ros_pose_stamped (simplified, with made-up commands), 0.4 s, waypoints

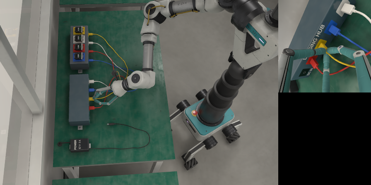R 694 -285 39, 70 -35 -62, -56 28 -78, 3, tips 0 -3 196, 6 9 199, -5 9 199. Base. Camera 941 398 1544, -28 -35 -89, -85 52 6
pose: {position: {x: 0.6940, y: -0.2854, z: 0.0385}, orientation: {x: -0.473, y: 0.767, z: -0.368, w: 0.229}}
gripper: {position: 0.0031}
thumb: {thumb_x: 0.0000, thumb_y: -0.0032, thumb_z: 0.1959}
index: {index_x: 0.0058, index_y: 0.0087, index_z: 0.1994}
middle: {middle_x: -0.0054, middle_y: 0.0086, middle_z: 0.1991}
base: {forward: 0.0000, left: 0.0000, turn_left: 0.000}

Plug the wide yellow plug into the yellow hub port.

pose: {position: {x: 0.6892, y: -0.2841, z: 0.0363}, orientation: {x: -0.470, y: 0.765, z: -0.373, w: 0.233}}
gripper: {position: 0.0196}
thumb: {thumb_x: 0.0000, thumb_y: 0.0086, thumb_z: 0.1921}
index: {index_x: -0.0186, index_y: -0.0110, index_z: 0.1865}
middle: {middle_x: 0.0169, middle_y: -0.0096, middle_z: 0.1875}
base: {forward: 0.0002, left: 0.0000, turn_left: 0.000}
